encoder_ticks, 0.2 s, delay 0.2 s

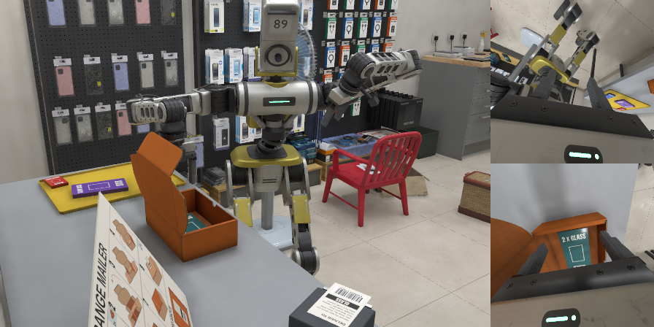R joints 88 63 -76 89 -91 102 -1, 467 -377 114, 1 0 -100, -44 90 0, 100. L joints 128 39 -108 100 -31 97 -84, 324 123 250, -45 -21 -87, 58 -81 -11, 60. Torso joints 310. Base. Camera 1657 -360 602, -93 14 -34, 15 99 1
3050,2767,1180,3056,1008,3204,2035,100,3501,2496,824,3183,1694,3148,1096,60,310,0,0,2048

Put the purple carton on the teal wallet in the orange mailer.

3013,3027,1210,3285,1062,3197,1723,100,3501,2496,824,3184,1694,3148,1096,60,310,0,0,2048
